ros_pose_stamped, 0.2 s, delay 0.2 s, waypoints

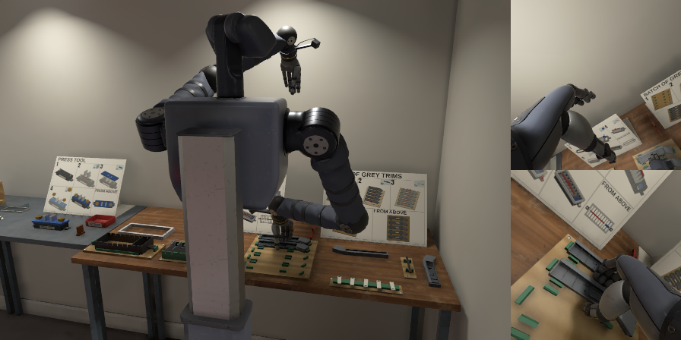R 483 -41 28, 0 0 -100, 100 4 0, 46, tips 15 16 124, 21 79 125, 4 75 125, -13 77 122, -28 79 109. L 614 -81 616, 0 0 -100, -100 0 0, 96, tips 15 12 123, 21 -106 124, 4 -106 125, -13 -107 122, -28 -104 102. Base. Camera -929 -317 705, 94 24 -25, 25 -97 -2
right_pose: {position: {x: 0.4829, y: -0.0413, z: 0.0276}, orientation: {x: -0.694, y: -0.720, z: 0.001, w: 0.001}}
right_gripper: {position: 0.0460}
right_thumb: {thumb_x: 0.0150, thumb_y: 0.0161, thumb_z: 0.1245}
right_index: {index_x: 0.0207, index_y: 0.0789, index_z: 0.1252}
right_middle: {middle_x: 0.0037, middle_y: 0.0755, middle_z: 0.1246}
right_ring: {ring_x: -0.0127, ring_y: 0.0766, ring_z: 0.1218}
right_little: {little_x: -0.0279, little_y: 0.0786, little_z: 0.1093}
left_pose: {position: {x: 0.6136, y: -0.0814, z: 0.6164}, orientation: {x: -0.707, y: 0.707, z: 0.000, w: 0.000}}
left_gripper: {position: 0.0960}
left_thumb: {thumb_x: 0.0151, thumb_y: 0.0120, thumb_z: 0.1231}
left_index: {index_x: 0.0211, index_y: -0.1057, index_z: 0.1242}
left_middle: {middle_x: 0.0040, middle_y: -0.1062, middle_z: 0.1253}
left_ring: {ring_x: -0.0125, ring_y: -0.1069, ring_z: 0.1215}
left_little: {little_x: -0.0281, little_y: -0.1044, little_z: 0.1022}
base: {forward: 0.0000, left: 0.0000, turn_left: 0.000}

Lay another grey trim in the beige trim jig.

right_pose: {position: {x: 0.4855, y: -0.0922, z: 0.0676}, orientation: {x: -0.696, y: -0.718, z: 0.000, w: 0.002}}
right_gripper: {position: 0.0453}
right_thumb: {thumb_x: 0.0154, thumb_y: 0.0168, thumb_z: 0.1245}
right_index: {index_x: 0.0207, index_y: 0.0765, index_z: 0.1252}
right_middle: {middle_x: 0.0039, middle_y: 0.0773, middle_z: 0.1253}
right_ring: {ring_x: -0.0127, ring_y: 0.0767, ring_z: 0.1218}
right_little: {little_x: -0.0278, little_y: 0.0794, little_z: 0.1093}
left_pose: {position: {x: 0.6140, y: -0.0817, z: 0.6158}, orientation: {x: -0.707, y: 0.707, z: 0.000, w: 0.000}}
